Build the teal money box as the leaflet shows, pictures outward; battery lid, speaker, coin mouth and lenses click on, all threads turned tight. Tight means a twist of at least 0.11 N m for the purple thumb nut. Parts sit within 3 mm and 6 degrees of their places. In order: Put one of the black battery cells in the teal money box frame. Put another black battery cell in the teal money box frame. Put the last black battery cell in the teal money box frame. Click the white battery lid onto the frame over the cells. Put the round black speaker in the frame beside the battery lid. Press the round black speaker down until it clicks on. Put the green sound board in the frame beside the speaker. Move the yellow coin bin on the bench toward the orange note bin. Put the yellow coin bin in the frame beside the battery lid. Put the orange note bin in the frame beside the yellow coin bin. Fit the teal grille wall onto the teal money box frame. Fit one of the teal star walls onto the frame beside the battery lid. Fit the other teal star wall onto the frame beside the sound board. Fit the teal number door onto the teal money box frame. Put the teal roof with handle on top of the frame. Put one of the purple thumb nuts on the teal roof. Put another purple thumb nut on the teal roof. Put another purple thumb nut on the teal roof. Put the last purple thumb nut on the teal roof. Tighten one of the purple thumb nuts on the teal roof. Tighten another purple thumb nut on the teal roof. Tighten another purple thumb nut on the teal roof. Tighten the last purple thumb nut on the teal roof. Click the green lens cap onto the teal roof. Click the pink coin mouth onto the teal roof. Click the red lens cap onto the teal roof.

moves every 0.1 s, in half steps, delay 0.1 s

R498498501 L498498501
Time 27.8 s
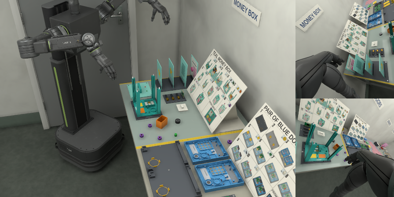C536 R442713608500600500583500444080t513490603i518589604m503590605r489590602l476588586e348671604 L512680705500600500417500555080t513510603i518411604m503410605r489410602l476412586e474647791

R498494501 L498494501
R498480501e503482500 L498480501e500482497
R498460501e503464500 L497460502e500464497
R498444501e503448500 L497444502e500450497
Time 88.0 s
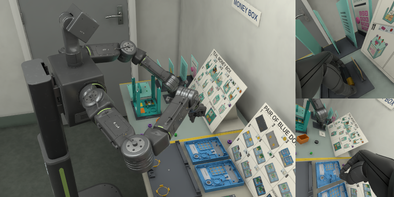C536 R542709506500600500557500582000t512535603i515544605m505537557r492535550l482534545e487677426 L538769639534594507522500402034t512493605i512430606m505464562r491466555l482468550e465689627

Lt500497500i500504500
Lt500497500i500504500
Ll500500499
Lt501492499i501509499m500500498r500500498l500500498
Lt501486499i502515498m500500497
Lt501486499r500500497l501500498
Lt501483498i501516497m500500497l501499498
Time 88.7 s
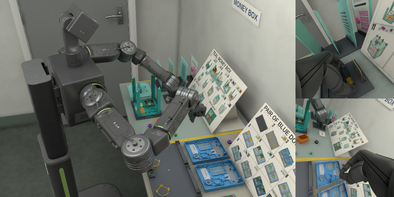C536 R542709506500600500557500582000t512535604i515544605m505537557r492535550l482534545e487677426 L538769639534594507522500402030t512491605i513433605m505464559r491466553l482467548e465689627

Li501516497m500500497r500500498
Lr500500498l500500498
Lm500500497r500500498l500500498
hold
Lt501484498m500500498r500500498l500499498
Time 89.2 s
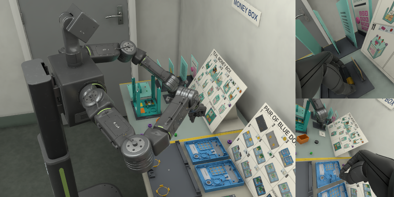C536 R542709506500600500557500582000t512535604i515544605m505537557r492535550l482534545e487677426 L538769639534594507522500402030t512491605i512434605m505464555r492466550l482467545e465689627

hold
L497486500m500499498r500499498l500499498
L497466500
L497438500500502500500
L494410499500506503500
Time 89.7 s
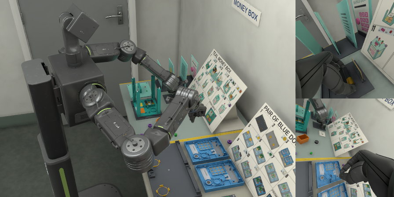C536 R542709506500600500557500582000t512535604i515544605m505537557r492535550l482534545e487677426 L538766639534594507522500402030t512491605i512434605m505463553r492465548l482466543e464686628

L489400498500516503500m500499500r500499499l500499499
L483410497499530506500
L479428495499540508500
L477446492498546511500e466448538
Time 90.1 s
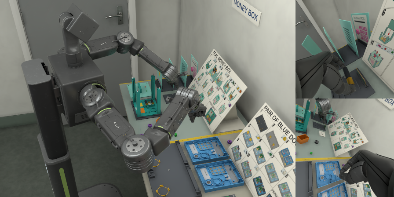C536 R542709506500600500557500582000t512535604i515544605m505537557r492535550l482534545e487677426 L537751638532595504511500401031t512491605i512434605m505462553r492465548l482465543e460675636

L477458492500548510500e465452534
L477464492500548510500
L476468490501548509500
L474472491502548510500
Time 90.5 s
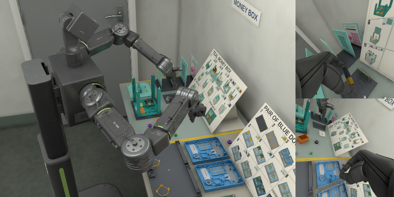C536 R542709506500600500557500582000t512535604i515544605m505537557r492535550l482534545e487677426 L533744636526596496484500401031t512491605i512434605m505462553r492464547l481465542e453668642

L475474493502548510500
L477476492502548510500
L479474490504548509500e463492528
L478474489504548509500e459492529
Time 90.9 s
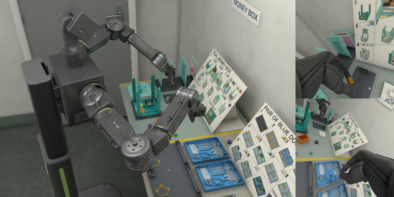C536 R542709506500600500557500582000t512535604i515544605m505537557r492535550l482534545e487677426 L529740635518598491457500410031t512491605i512434605m505462553r492464547l481465542e447664646

L476474490504548509500
L476476490505548507500
L476476490505548507500
L476476490507548507500
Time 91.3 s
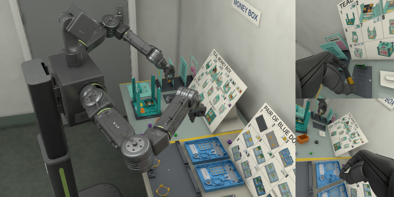C536 R542709506500600500557500582000t512535604i515544605m505537557r492535550l482534545e487677426 L525736633511599490434500425031t512491605i512434605m505462553r492464547l481465542e441662650

L476476490507548507500
L478476489507548507500e471476511
L478476489506548505500
L476476487508548504500e469492515
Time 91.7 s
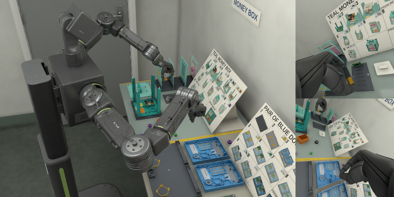C536 R542709506500600500557500582000t512535604i515544605m505537557r492535550l482534545e487677426 L522733631504600492416499446031t512491605i512434605m505462553r492464547l481465542e436659653

L475476488508548504500e468506517
L475474488510548503500
L476476490510548503500
L478476489510550503500
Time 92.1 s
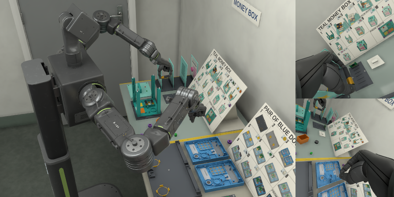C536 R541709506500600500557500582000t512535604i515544605m505537557r492535550l482534545e487677426 L518729629500600497404499471031t512491605i512434605m505462553r492464547l481465542e430659655

L476476487508550501500
L475476488510548500500
Rt500503499 L475476488510548500500
L475476488510548500500e476488504
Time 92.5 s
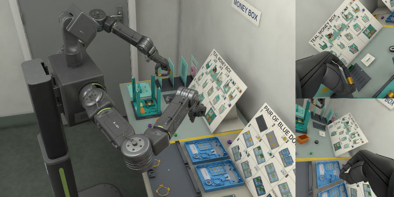C536 R542709506500600500557500582000t512535604i515544605m505537557r492535550l482534545e487677426 L514725627499600503400499499031t512491605i512434605m505462553r492464547l481465542e425658657

Rt501503499 L475476488509548499500e476490504
L475476488510548498500t500484498r500499499e475492506
L474476487509548496500e476498507
L474476487509550496500
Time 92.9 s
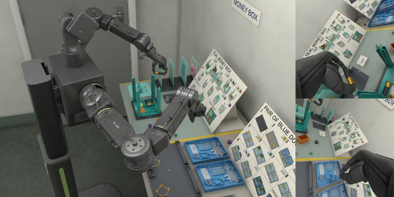C536 R542709506500600500557500582000t512535604i515544605m505537557r492535550l482534545e487677426 L510721626501600509404499527031t512491605i512434605m505462553r492464547l481465542e421656658

L473476489509548496500
L473476489509548496500
L473478489509548496500
L475478488508550494500
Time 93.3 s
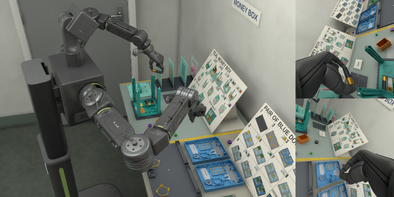C536 R541709506500600500557500582000t512535604i515544605m505537557r492535550l482534545e487677426 L507717624507599513415499552031t512491605i512434605m505462553r492464547l481465542e417658659

L475480488507550493500
L473482489507548493500
L473486489507548493500
L473490489507548493500
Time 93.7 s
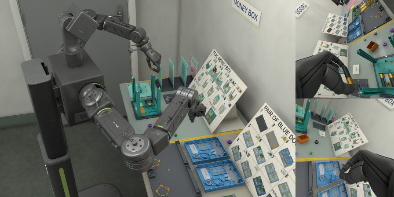C536 R541709506500600500557500582000t512535604i515544605m505537557r492535550l482534545e487677426 L503714622515598515433499574031t512491605i512434605m505462553r492464547l481465542e413661661

L473498489505548494500e489516505
L474506491504548492500e491514504
L474522491504548492500
L474542491503548490500
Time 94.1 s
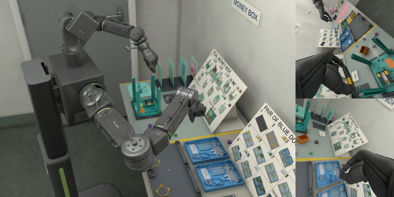C536 R541709506500600500557500582000t512535604i515544605m505537557r492535550l482534545e487677426 L499714620523597513456498590031t512491605i512434605m505462553r492464547l481465542e411663661

L477564492503542490500
L482582495501530494500
L488596496500518497500
L493602497e516540501
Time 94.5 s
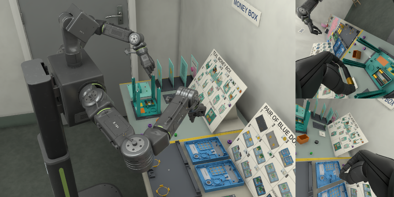C536 R541709506500600500557500582000t512535604i515544605m505537557r492535550l482534545e487677426 L496725619529595508476499597031t512491605i512434605m505462553r492464547l481465542e412670662

L496604498e517538500
L497604500e520534498
L497604500
L496604501
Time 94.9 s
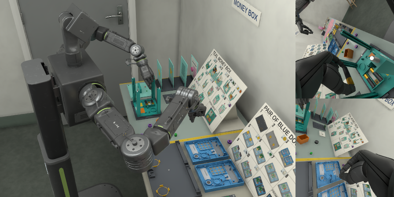C536 R541709506500600500557500582000t512535604i515544605m505537557r492535550l482534545e487677426 L496743619529595508479499598031t512491605i512434605m505462553r492464547l481465542e415677662

L496596501
L496584501
L497560500
L497534500
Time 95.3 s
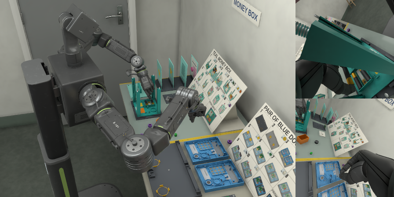C536 R541709506500600500557500582000t512535604i515544605m505537557r492535550l482534545e487677426 L496758619529595508479499598031t512491605i512434605m505462553r492464547l481465542e418684661

hold
hold
hold
hold
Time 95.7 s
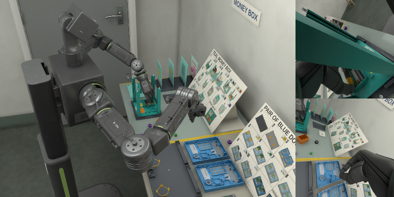C536 R541709506500600500557500582000t512535604i515544605m505537557r492535550l482534545e487677426 L495761619530595508479499598031t512491605i512434605m505462553r492464547l481465542e418685661

L500506500499498498500
L499514498499496498500
L499518498
L497516500499498498500e506504498
hold
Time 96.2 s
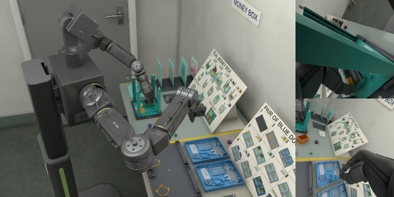C536 R541709506500600500557500582000t512535604i515544605m505537557r492535550l482534545e487677426 L496764619530595508477499597031t512491605i512434605m505462553r492464547l481465542e418686661

L497504500t501487499i502512499
Lt500496500i500504500
Lt500501500i500499500
Lt500501500i500499500
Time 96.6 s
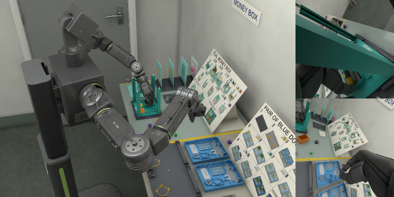C536 R541709506500600500557500582000t512535604i515544605m505537557r492535550l482534545e487677426 L496764619531595507477500597032t512492605i512433605m505462553r492464547l481465542e419686661

Lt500502500i500498500
Lt500502500i500498500
Lt500503500i500497500
Lt500502500i500497500
Lt501500500
Lt500499500i500498500
hold
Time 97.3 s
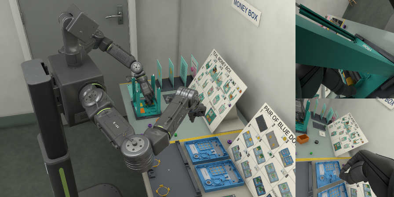C536 R541709506500600500557500582000t512535604i515544605m505537557r492535550l482534545e487677426 L496765619531595507477500597037t512495605i512428605m505462553r492464547l481465542e419686661

Li500501500
Li501500500m500500501r500501501l500500501
Lm500501504l501502502
hold
L497490500m500501504r500500501l501502502
L497474500r500500501
L498454501500498500500t501499500m500500503r500500501
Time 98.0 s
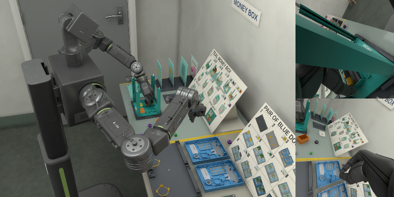C536 R542709506500600500557500582000t512535604i515544605m505537557r492535550l482534545e487677426 L496764619530595507477500597036t512495605i513428605m505463557r492465548l482467544e418685661

L495434503500496500500m500500503r500501505l500500503
L489418512498488504500m500500503r500500504l500500503
Re502498503 L480406524497474507500m500500503r500501503e454448510
L472406534497464510500r500500502e442446508
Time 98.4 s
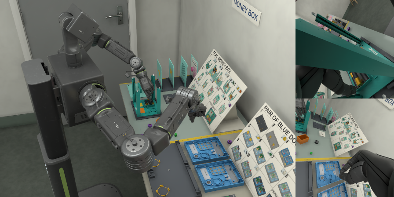C536 R542709506500600500557500582000t512535604i515544605m505537557r492535550l482534545e487677426 L495753620529595508473500596035t512494605i513428605m505463561r492465552l482467547e413679662

L466414538495456511500l500500501e434452507
L465424541495454511500r500500502l500500501
L465430544494452509500l500500501
L465434544494452509500l500500502
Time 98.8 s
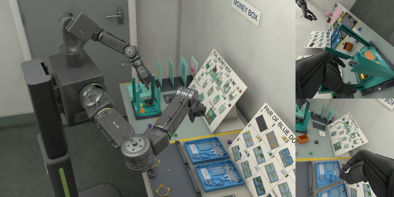C536 R541709506500600500557500582000t512535604i515544605m505537557r492535550l482534545e487677426 L489739626521597512450500587035t513494605i513428605m505463562r492465554l482467549e402672663

L465434544492452510500r500501501
L465434544491452509500
L465434544491452509500
L463434545491450509500
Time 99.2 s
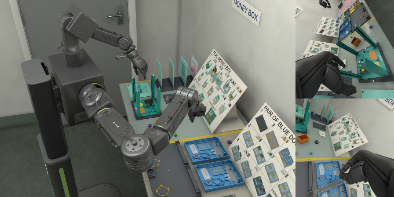C536 R541709506500600500557500582000t512535604i515544605m505537557r492535550l482534545e487677426 L483728634513598513428500570035t513494605i513428605m505463562r492466555l482467550e390671663

L463434545491452509500
L464434547490452507500
L464434547489452505500
L463434545489452505500
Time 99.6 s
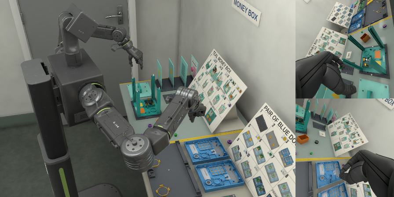C536 R541709506500600500557500582000t512535604i515544605m505537557r492535550l482534545e487677426 L477717642505599510412500547035t513494605i513428605m505463562r492466555l482467550e381672661

L463434545489452505500
L463442545489452505500
L463456545490452502500
L469482539491458501500
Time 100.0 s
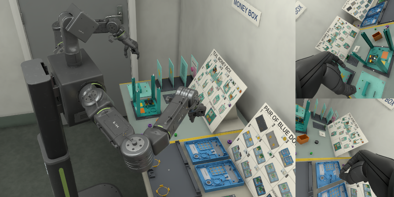C536 R541709506500600500557500582000t512535604i515544605m505537557r492535550l482534545e487677426 L471707649501600504402500520035t513494605i513428605m505463562r492466555l482467550e375674659

L478516528494470502500
L486532515
hold
L496514501500498500500
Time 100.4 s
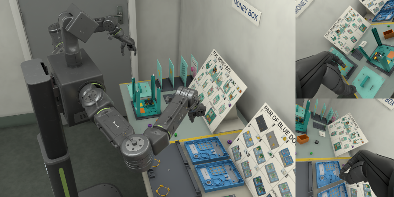C536 R541709506500600500557500582000t512535604i515544605m505537557r492535550l482534545e487677426 L468708654500600500400500504035t513494605i513428605m505463562r492466555l482467550e371677658

hold
hold
hold
L499498498
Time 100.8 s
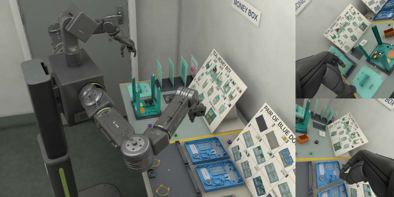C536 R541709506500600500557500582000t512535604i515544605m505537557r492535550l482534545e487677426 L468709654500600500400500503035t513494605i513428605m505463562r492466555l482467550e371677658

hold
hold
L500498497
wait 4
B499504496
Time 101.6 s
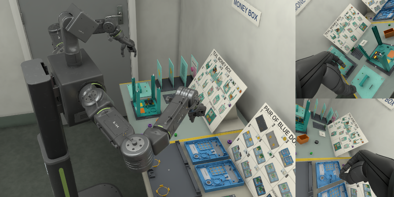C536 R541709506500600500557500582000t512535604i515544605m505537557r492535550l482534545e487677426 L468709654500600500400500503035t513494605i513428605m505463562r492466555l482467550e371677658

B499512489
B498521480
B497529472
B496537465
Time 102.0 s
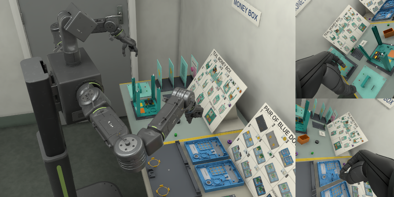C536 R536709505500600500561500579000t512535604i515544605m505537557r492535550l482534545e477677429 L471709656500600500400500509035t513494605i513428605m505463562r492466555l482467550e374677667

B496544458
B496550452
B496556447
B496561442
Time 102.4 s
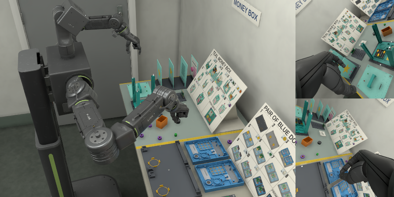C536 R520709506500600500572500569000t512535604i515544605m505537557r492535550l482534545e451677439 L477709665500600500403500523035t513494605i513428605m505463562r492466555l482467550e383676689

B496564439
B496566437
B495567435
B495568435
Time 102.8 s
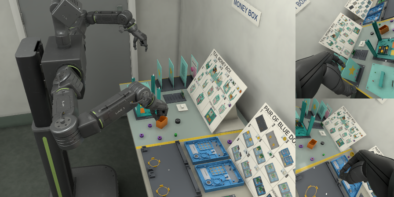C536 R499709511500600500584500554000t512535604i515544605m505537557r492535550l482534545e419677458 L487709675500600500409500541035t513494605i513428605m505463562r492466555l482467550e400676716

B496567436
B496565438
B496561441
B496557445
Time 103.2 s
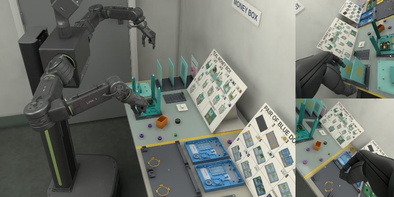C536 R480708520500600500593500538000t512535604i515544605m505537557r492535550l482534545e391677482 L499710683500600500418500557035t513494605i513428605m505463562r492466555l482467550e421676739

B496552449
B496547455
B497540462
B497532470
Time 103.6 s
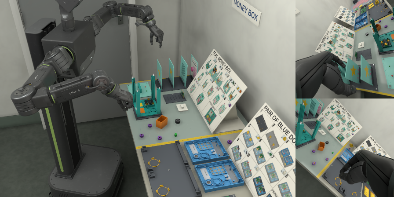C536 R468708528500600500597500525000t512535604i515544605m505537557r492535550l482534545e375677503 L509710687500600500427500568035t513494605i513428605m505463562r492466555l482467550e439676753

B497524477
B498515485
B499507493
hold
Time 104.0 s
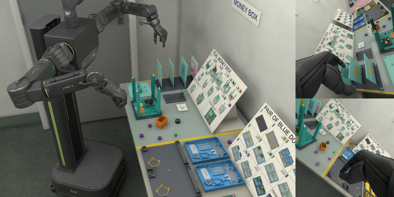C536 R464708531500600500598500520000t512535604i515544605m505537557r492535550l482534545e369677511 L513710688500600500430500572035t513494605i513428605m505463562r492466555l482467550e446676758

hold
hold
hold
hold
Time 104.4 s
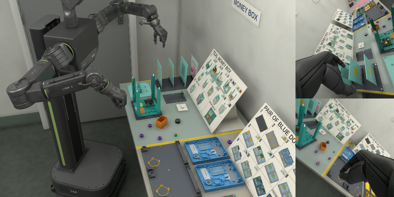C536 R464709531500600500598500520000t512535604i515544605m505537557r492535550l482534545e369677511 L513709688500600500430500572035t513494605i513428605m505463562r492466555l482467550e446677758

R520502518500500497500i500498499r500500501l500500501
R542508536502500496500t500500499i500501500m500500502r500500502l501499502
R570514558503500493500t500496500i499504500m500500504r500498503l501499503
R584518575504500492500t500494500i499505500m500500505r500499503
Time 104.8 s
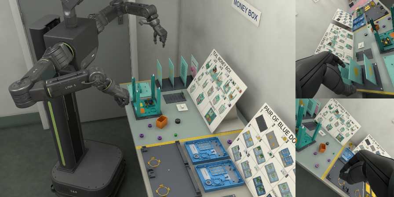C536 R469710535502600501598498520000t512534603i515545605m505537559r492535552l482533547e375674510 L513709688500600500430500572035t513494605i513428605m505463562r492466555l482467550e446676758

R592520587506500491500t500495501r500499503l500499502
R594522596506500488500
R592522600506500488500t501500500i500500501l500500501e613468509
R588522605506498488500t501501500i500499500r500500501e616472516
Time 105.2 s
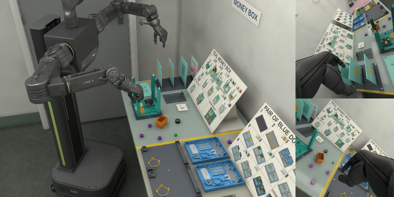C536 R486713550506600504598493519001t512529604i514549606m505537562r492534555l482532549e393669510 L513709688500600500430500572035t513494605i513428605m505463562r492466555l482467550e446677758

R580522610506498488500e618480525
R571524616506498488500e614490530
R560524621507500485500e611502537
R548524625507500485500e602510538
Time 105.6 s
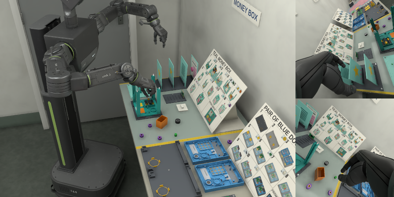C536 R499717568512599507597487520000t513530604i514548605m505537562r492534555l482533550e412666514 L513709688500600500430500572035t513494605i513428605m505463562r492466555l482467550e446677758

R528524631507500485500e599520543
R512522636508500487500e594528547
R493522637506498488500e584530546
R479526634506498488500e581538553
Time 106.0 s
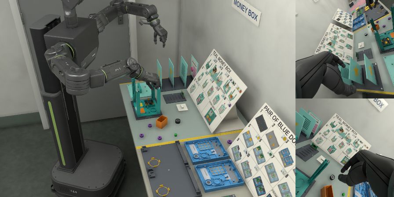C536 R503721591519598510596479520000t513530604i514548605m505537562r492534555l482533550e428669521 L513709688500600500430500572035t513494605i513428605m505463562r492466555l482467550e446676758

R470536628506498488500e575550552
R469548619506500488500e573558559 Le502496499
R472564600506500491500
R477578579
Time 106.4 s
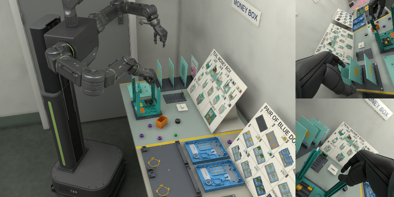C536 R499729611525596513594473519000t513530604i514548605m505537562r492534555l482533550e440678531 L513710688500600500430500572035t513494605i513428605m505463562r492466555l482467550e446676758

R485586555504500495500
R486594536e517576532
R489600520e506570523
R494600509
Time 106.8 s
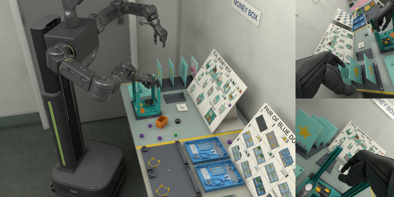C536 R497744619527595514594471519000t513530604i514548605m505537562r492534555l482533550e444691537 L513710688500600500430500572035t513494605i513428605m505463562r492466555l482467550e446677758

R495590503
R496574501
R497546500
hold
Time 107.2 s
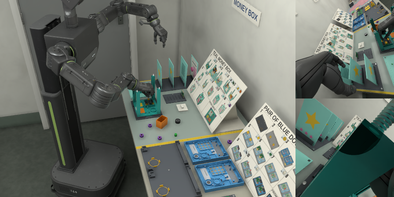C536 R497758620527595514594471519000t513530604i514548605m505537562r492534555l482533550e443700539 L513710688500600500430500572035t513494605i513428605m505463562r492466555l482467550e446677758

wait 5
R498498497
hold
R498498497
hold
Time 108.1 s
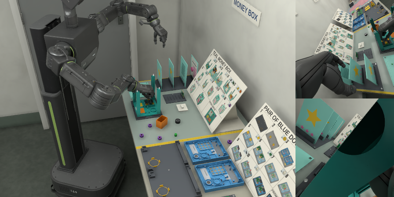C536 R497758619527595514594471519000t513530604i514548605m505537562r492534555l482533550e443700539 L513710688500600500430500572035t513494605i513428605m505463562r492466555l482467550e446677758

hold
Rt500501500i500498500
Rt500503500i500496500
Ri500495500
Rt500503501i501495500
R498502497t500503500
